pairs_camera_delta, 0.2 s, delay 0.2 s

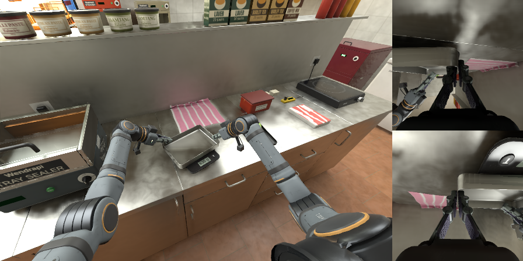R 100 31 773, -39 25 89, -79 41 -46, 2. L -140 47 761, 58 20 79, -61 -53 58, 2. Camera 1457, 0 -74 -67

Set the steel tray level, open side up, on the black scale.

R: position x=-1 y=+3 z=+3 rotation rx=+0.0 ry=+0.1 rz=-0.2 grip=+24 | L: position x=-1 y=+2 z=+2 rotation rx=-0.1 ry=+0.3 rz=-0.4 grip=+24
